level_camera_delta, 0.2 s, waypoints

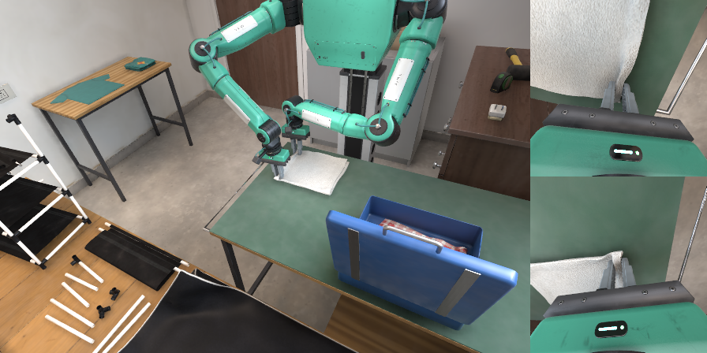R -40 843 984, 10 100 -1, -87 9 49, 13. L 45 842 1126, 2 99 -15, -87 9 48, 14. Base. Camera 1610, -7 65 76, 99 11 0

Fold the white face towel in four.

R505502498500500500496 L506504497500500499495 B500500500
